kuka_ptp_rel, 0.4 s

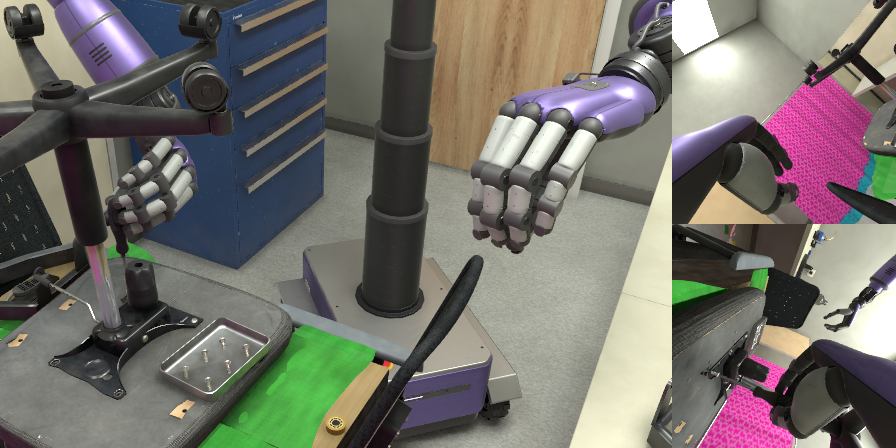R joints -36 73 -36 110 -82 -68 67, 432 -723 908, 69 -69 -22, 72 69 9, 26, tips 26 55 217, 37 106 219, 7 109 219, -22 104 212, -48 107 191. L joints 75 1 -89 47 -43 21 105, 952 -255 1123, 31 -46 -83, -19 83 -53, 30, tips 26 -54 218, 37 -110 219, 7 -110 219, -22 -111 213, -48 -115 191. Torso joints 688. Camera 1647 -705 1605, -81 26 -52, 29 96 2

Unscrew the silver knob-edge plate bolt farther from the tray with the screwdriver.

R: PTP_REL {A1 -0.61, A2 6.65, A3 -3.32, A4 -7.45, A5 -17.09, A6 1.75, A7 17.13}
R: GRIP(11.6)
L: GRIP(29.9)
